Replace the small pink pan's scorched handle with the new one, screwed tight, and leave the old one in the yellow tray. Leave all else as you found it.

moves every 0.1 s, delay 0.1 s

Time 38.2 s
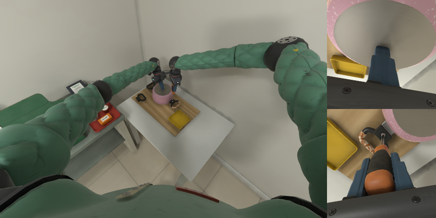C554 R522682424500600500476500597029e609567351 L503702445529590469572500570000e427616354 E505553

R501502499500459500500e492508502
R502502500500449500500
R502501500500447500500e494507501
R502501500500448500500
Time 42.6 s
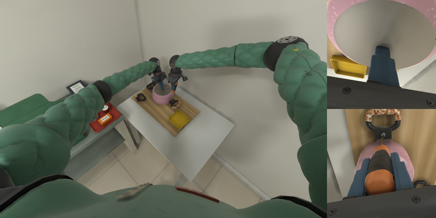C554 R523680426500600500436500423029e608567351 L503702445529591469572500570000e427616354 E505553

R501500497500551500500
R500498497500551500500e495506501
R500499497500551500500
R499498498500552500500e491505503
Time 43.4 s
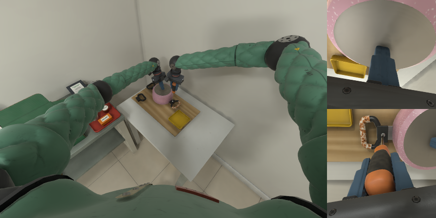C554 R523681424500600500421500562029e609566351 L503702445529591469572500570000e427616354 E505553

R499499498500548500500
R499498499500530500500
R500499499
hold
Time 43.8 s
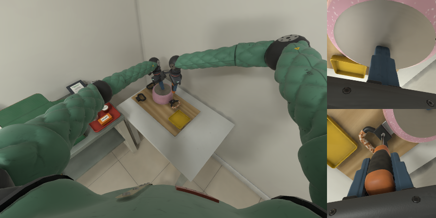C554 R522680424500600500475500597029e609566351 L503702445529591469572500570000e427616354 E505553

hold
R499499500
R499500500
R499502499
R500504499500497500500
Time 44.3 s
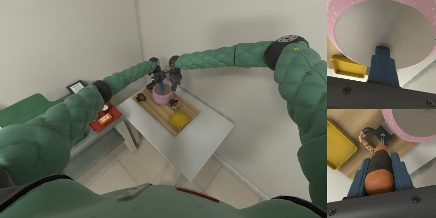C554 R522680424500600500476500597029e608566351 L503702445529591469572500570000e427616354 E505553

R501502499500478500500e492507502
R502501499500458500500
R502501499500448500500e494508501
R502500500500447500500
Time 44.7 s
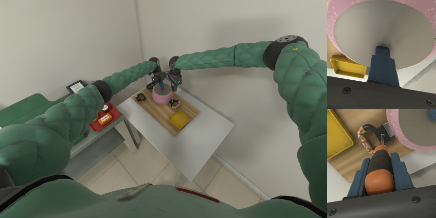C554 R522681425500600500447500585029e608567352 L503702445529591469572500570000e427615354 E505553

R502500500500447500500e492507502
R502500501500446500500
R501500501500447500500e493508501
R501500501501447499500
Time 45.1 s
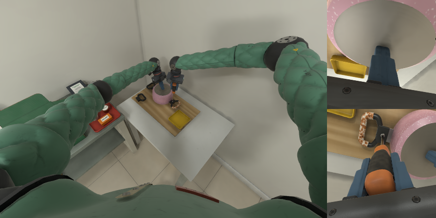C554 R523682425499600499402499521029e608567351 L503702445529591469572500570000e427616354 E505553

R500500501501447499500e490507503
R500500502501447500500
R500500502501447500500e490507503
R499500501501446500500
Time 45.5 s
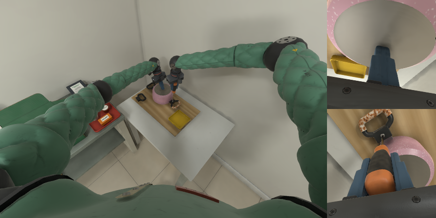C554 R523681426500600499411499454029e608568352 L503702445529591469572500570000e427616355 E505553

R499500501501446499500e492508501
R499500501501444500500e490508503
R498500501501444500500
R498500500501444500500e491507502
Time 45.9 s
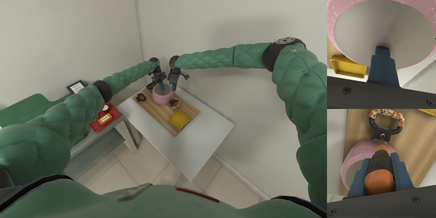C554 R522681426500600499482499402029e607568352 L503702445529591469572500570000e427616354 E505553

R498500500501444500500
R498500499501443500500e493507501
R498500499501443500500
R498500499501444501500e494506501
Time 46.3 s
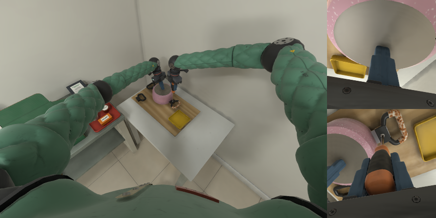C554 R522681426500600499562499421029e607568352 L503702445529591469572500570000e427616354 E505553

R499500498501444501500
R498500498501445500500e493506501
R499500498501444500500
R499500498500444501500e494507501
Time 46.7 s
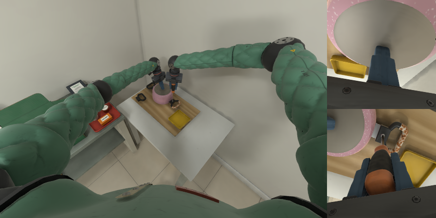C554 R521681426500600500600499493029e607568352 L503702445529591469572500570000e427616355 E505554

R500498498500454501500
R500495498500476501500
R500493499500503501500
R499494500500532500500e494503501
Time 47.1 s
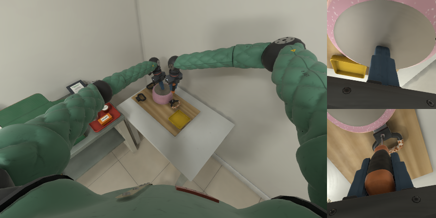C554 R521681425500600500585500552029e607568352 L503702445529590469572500570000e427616354 E505553

R500497501500550499500e490504503
R500498502500555499500
R500498501501556500500e494506501
R501498500501556500500
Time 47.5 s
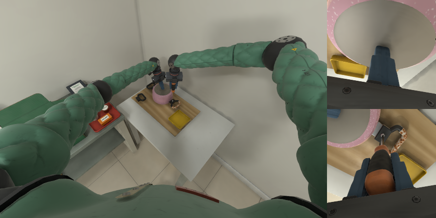C554 R521680426500600499600500493029e607567352 L503702445529591469572500570000e427615354 E505553

R502498501500556500500e492505502
R502499500500555500500
R502498500500556500500e494506501
R502499499500557500500
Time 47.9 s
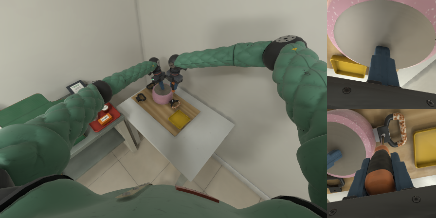C554 R521680426500600500570500428029e607567352 L503702445529591469572500570000e427616354 E505553

R502498499500556500500e493505502
R502499498500557500500
R502498498500556500500e495505501
R502499497500555500500
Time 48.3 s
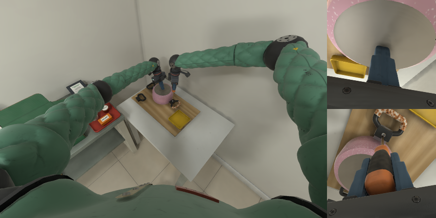C554 R522680426500600500483500402029e608566351 L503702445529591469572500570000e427616354 E505553

R501498498500552500500e493506502
R501499497500554500500
R500498497500553500500e493505502
R500499497500554500500
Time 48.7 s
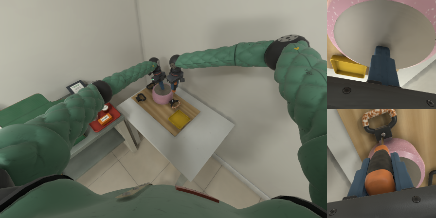C554 R523680426500600500417500444029e609566351 L503702445529591469572500570000e427616354 E505553

R499498498500554500500e494506501
R500499497500554500500e493506502
R499499497500553500500
R499499498500553500500e492505502
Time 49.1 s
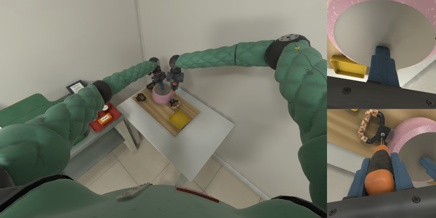C554 R523680425500600500401500512029e609565351 L503702445529591469572500570000e427616354 E505553

R499499498500554500500
R498498499500553500500e492506502
R498499498500552500500
R498498499501536500500
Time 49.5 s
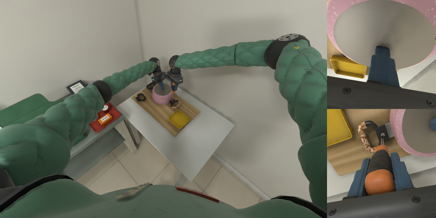C554 R522680424500600500447500585029e608565352 L503702445529591469572500570000e427616354 E505553

R499498499500515500500
R500499499500503500500
hold
hold
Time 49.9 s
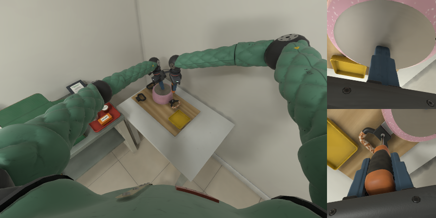C554 R522680424500600500476500597029e608565352 L503702445529591469572500570000e427615354 E505553

R500502499
R500505499500496500500e489508503
R501504499500478500500e491507502
R502501499500459500500e494508501
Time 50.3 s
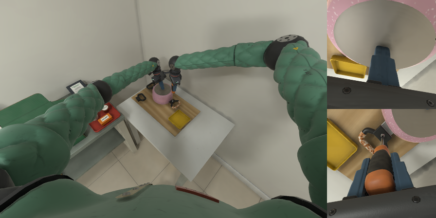C554 R522681424500600500476500597029e608566352 L503702445529591469572500570000e427615354 E505553

R502500499500450500500
R502500500500449500500e494509501
R502500500500449500500
R502500500500449499500e492508502
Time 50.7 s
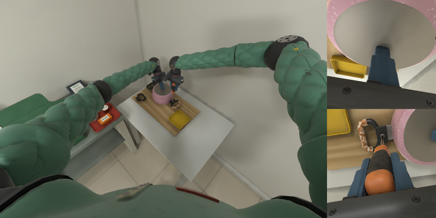C554 R522681425499600500419499559029e608566351 L503702445529591469572500570000e427616354 E505553

R501500500500449499500
R501500501500449499500e491507502
R501500501500449499500
R501500501501449499500e490507503
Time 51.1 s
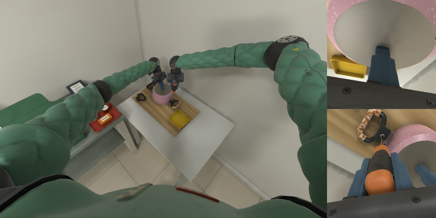C554 R523681425499600499401499486029e608566351 L503702445529591469572500570000e427615354 E505554

R500499501501447500500
R500499501501449499500e490508503
R500499501501449499500
R499499501501448500500e490507503
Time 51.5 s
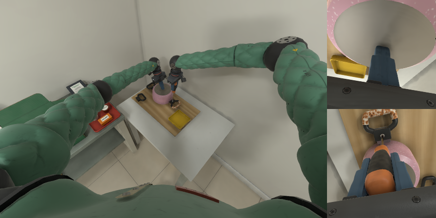C554 R523681426500600499439499421029e608567352 L503702445529591469572500570000e427615354 E505553

R499499501501448500500
R498499501501448499500e490507502
R499499500501448500500e492507502
R499499500501448500500
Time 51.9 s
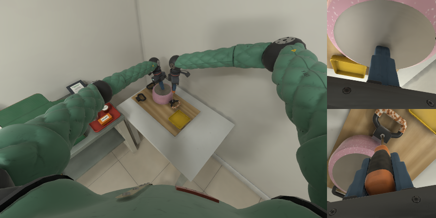C554 R522681426500600499511499401029e607568352 L503702445529591469572500570000e427616354 E505553

R498499499501447500500e493507501
R498499499501448500500
R499499499501448500500e492506502
R499499498501449501500
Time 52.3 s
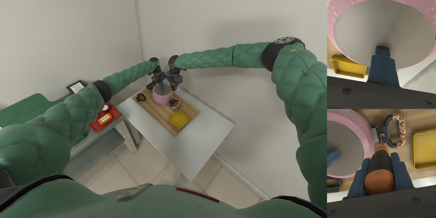C554 R521681426500600499578499437029e607568352 L503702445529591469572500570000e427616354 E505553

R499499498501448501500e493506502
R499499498501449500500
R499499498501449500500e494507501
R500499498500453500500
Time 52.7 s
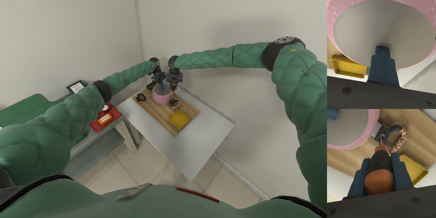C554 R521681426500600499600500500029e607568352 L503702445529591469572500570000e427616354 E505553

R500499498500470500500
R500499499500489500500
R500499499
hold
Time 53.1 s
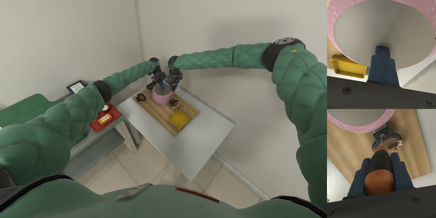C554 R521681425500600500585500553029e607568352 L503702445529591469572500570000e427616354 E505553

hold
R500496499
R500493499500504500500e495500501
R500493500500523500500e493500502
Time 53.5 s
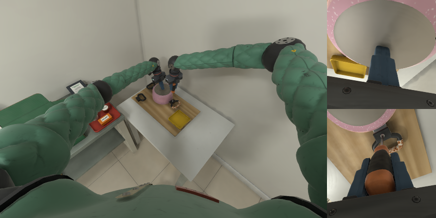C554 R521681425500600500585500552029e607568351 L503702445529591469572500570000e427616354 E505553

R500496500500544500500e494504501
R500498500500554500500e492507502
R500498501500556500500
R500498501500556500500e492506502
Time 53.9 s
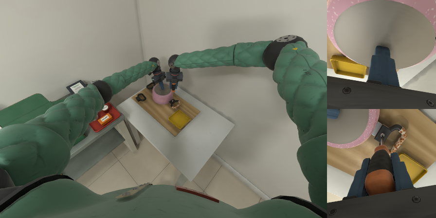C554 R521680426500600500600500501029e607566352 L503702445529591469572500570000e427616354 E505554

R501500499500556500500
R501498500501555500500e493506502
R502499499500556499500
R502498499500556500500e493506502
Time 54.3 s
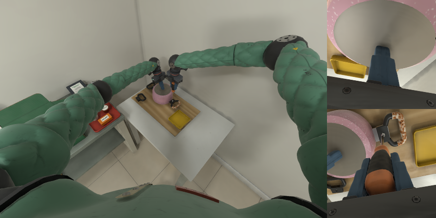C554 R522680426500600500560500420029e608566352 L503702445529591469572500570000e427616354 E505553

R502499499500556500500
R501498500500556500500e494506501
R501499498500555500500
R501498498500555500500e493505502
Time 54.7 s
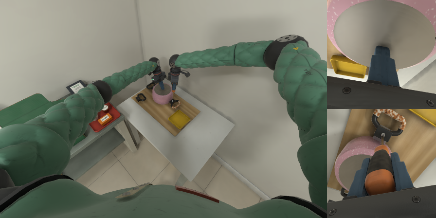C554 R522679426500600500480500402029e608566352 L503702445529591469572500570000e427615354 E505553

R501499497500553500500
R501498498500554500500e493505502
R501499497500553500500
R500498498500552500500e493505502
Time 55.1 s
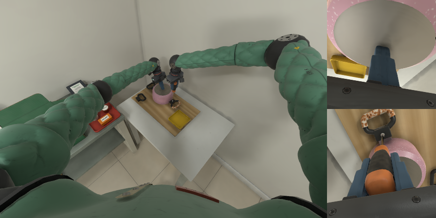C554 R523679426500600500415500447029e608565351 L503702445529591469572500570000e427616354 E505553

R501499498500553500500
R500498498500554500500e493506502
R500499497500553500500
R499498498500553500500e491506503
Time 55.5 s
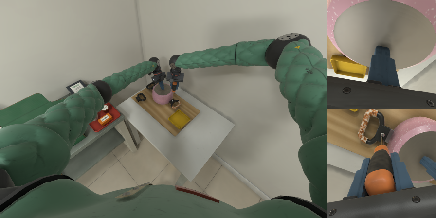C554 R523679425500600500403500523029e608565351 L503702445529591469572500570000e427615354 E505553

R499498498500554500500
R499498499500553500500e492504502
R499499499500552500500
R498498500501543500500
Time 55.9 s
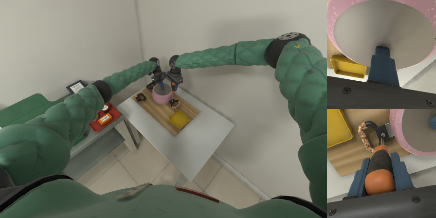C554 R522680424500600500448500586029e608564352 L503702445529591469572500570000e427616354 E505553

R499499499500523500500
R500498499500506500500
hold
hold
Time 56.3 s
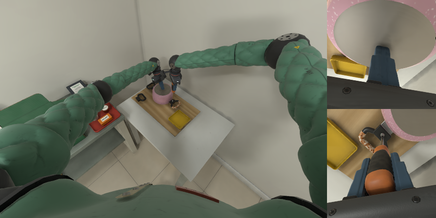C554 R522679425500600500476500597029e608565352 L503702445529591469572500570000e427616354 E505553

R500501499
R500502499
R499503499
R499504499500496500500
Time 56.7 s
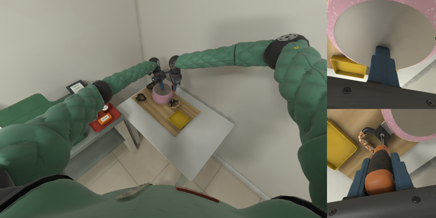C554 R522680425500600500476500597029e608565352 L503702445529591469572500570000e427616354 E505553

R500502499500477500500e493507501
R502501499501456500500
R502501499500446500500e494508501
R502500499500447500500
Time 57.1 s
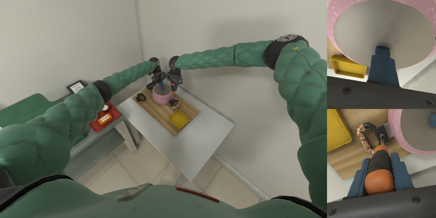C554 R522681425500600500445500584029e608566352 L503702445529591469572500570000e427616354 E505553

R501500500500446499500e493507501
R502500500500446499500
R501500500500447500500e492507502
R501500500501447500500
